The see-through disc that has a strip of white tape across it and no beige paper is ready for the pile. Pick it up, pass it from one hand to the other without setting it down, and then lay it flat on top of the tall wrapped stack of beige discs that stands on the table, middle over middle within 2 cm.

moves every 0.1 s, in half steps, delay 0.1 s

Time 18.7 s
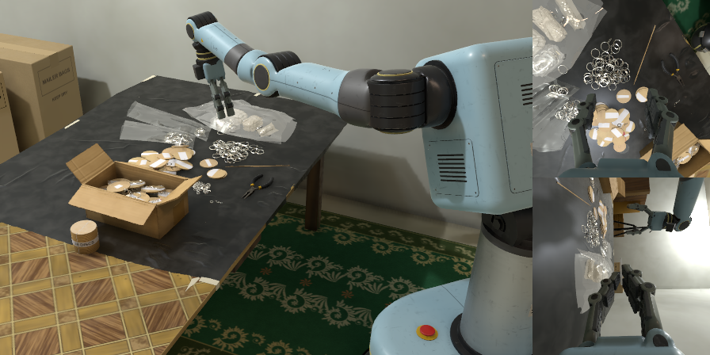C530 R540680680401505487495400500003e636671619 L470676647519598496533490406077e509629588

L420502430499484498500
L422504429499484498500
L423502427499484498500
L424500424500484500500
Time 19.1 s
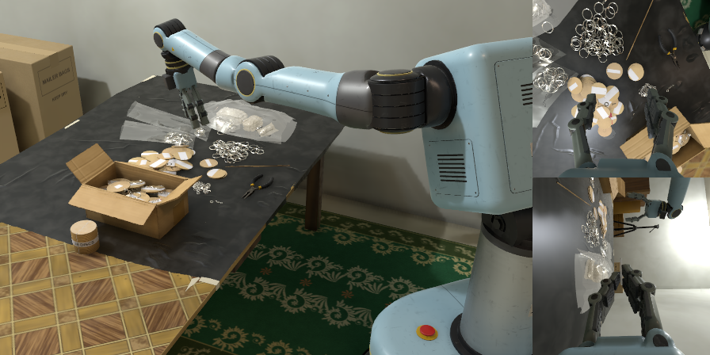C530 R540680680401505487495400500003e635671619 L453676632521598498544489411077e499628579

L425500421500484500500
L428500420503484501500
L431496421503484501500
L432498418502484504500
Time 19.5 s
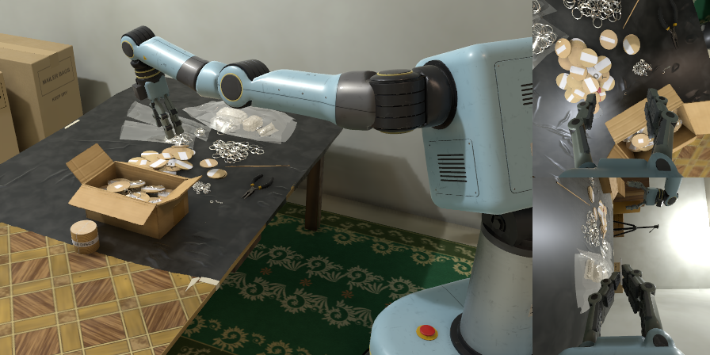C530 R540680680401505487495400500003e635671619 L438675615521598503554490416077e491627569

L436494417502484504500
L438496411501484506503
L440494411501484506500
L443496409501484506500
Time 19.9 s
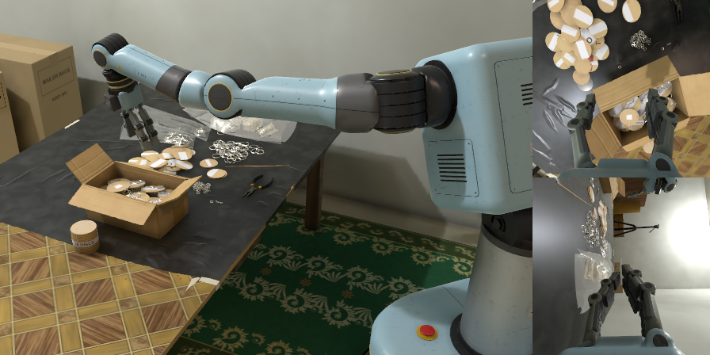C530 R540680680401505487495400500003e636671619 L424673597518598506564493423080e484628558

L447500407501484506500
L450504404500486509500
L454506402499486507500
L457510401497486508500
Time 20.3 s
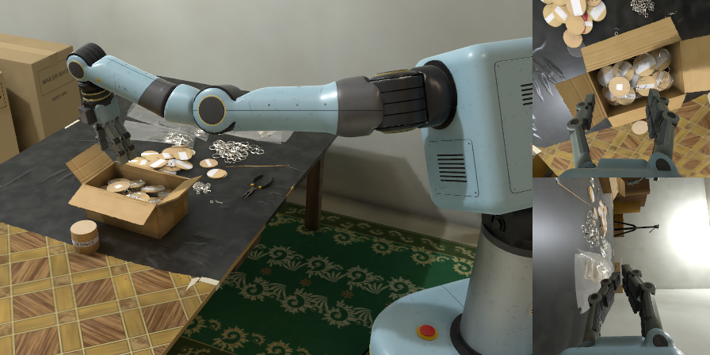C530 R540680680401505487495400500003e636671619 L413673577512599508572497431080e480631544

L459518400497484508500
L461530404495484509500
L465544408493486509500
L471554419491486508500
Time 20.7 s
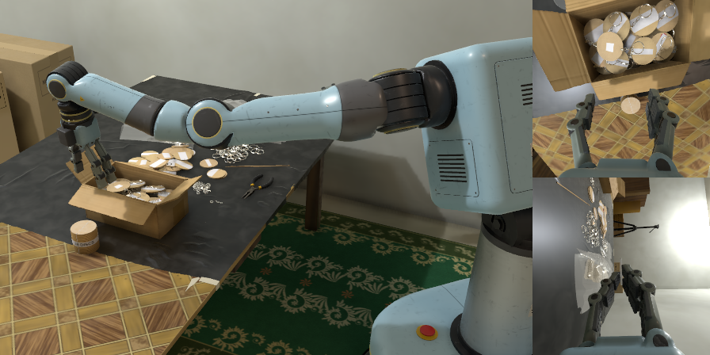C530 R540680680401505487495400500003e636671619 L405677556506600507579500439080e477633530

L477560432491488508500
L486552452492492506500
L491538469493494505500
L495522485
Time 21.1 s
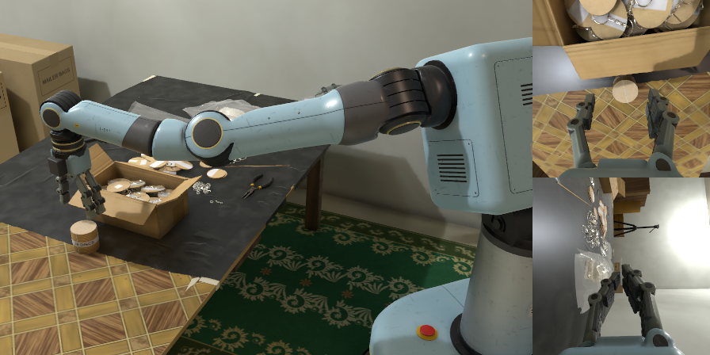C530 R540680680401505487495400500003e636671619 L401688543501600501584500445080e477636522

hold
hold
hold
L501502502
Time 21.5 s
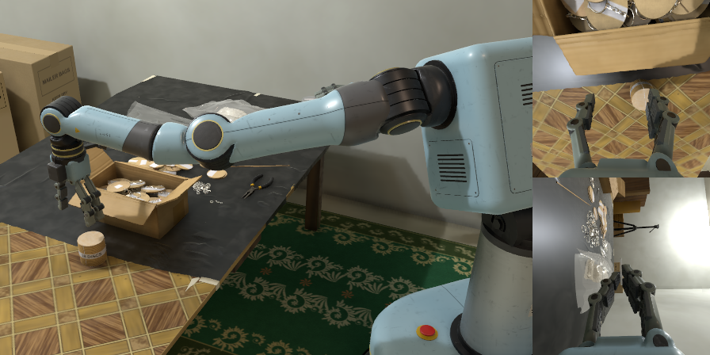C530 R540680680401505487495400500003e635671619 L401690542499600500584501446080e478637521

hold
L501504497
L505508491
L511512484
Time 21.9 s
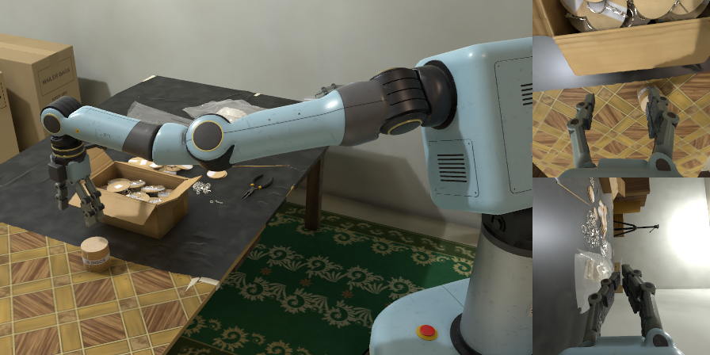C530 R540680680401505487495400500003e635671619 L401690541499600500584501446080e478637520

L516516476
L519518472499500498503
L518518471499500498503
L519518472
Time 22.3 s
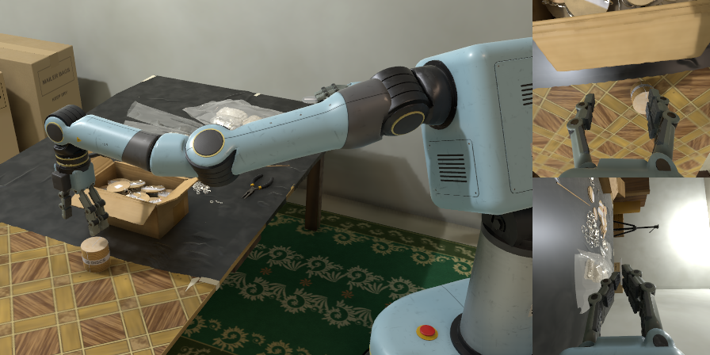C530 R540680680401505487495400500003e635671619 L404693536500600500584500446083e479639510

L518518475
L516524478500500500492
L512534482
L508538488501500497487
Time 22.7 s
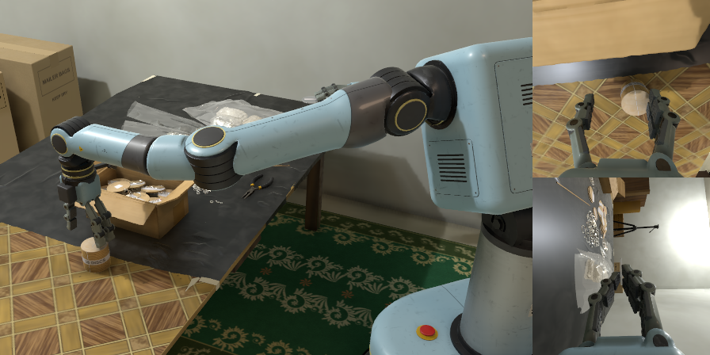C530 R540680680401505487495400500003e636671619 L408697531500600499584500446079e480634499

L502542495
L496546500503500501478
R496506502 L494546502
hold
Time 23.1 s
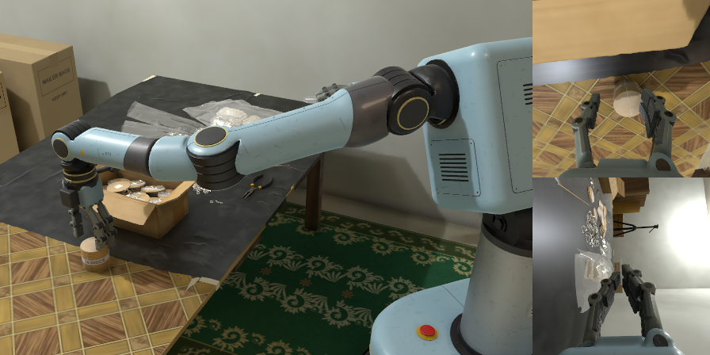C530 R541680680401505487495400500003e636670619 L410698530502600498584497446059e480634498

hold
L495536504
R497504503
hold
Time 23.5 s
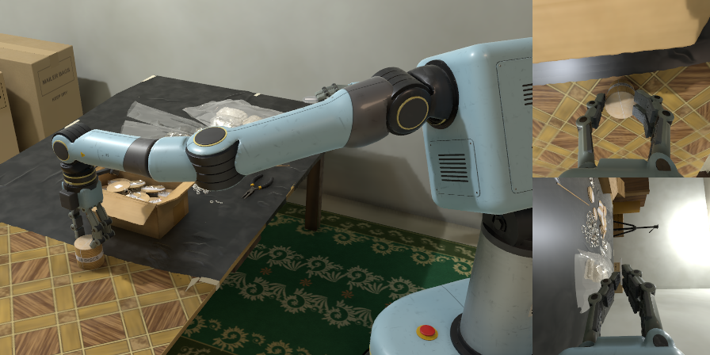C530 R541680680401505487495400500003e636671619 L409699530501600499584499446051e480634498

hold
hold
L499524503
L501514502
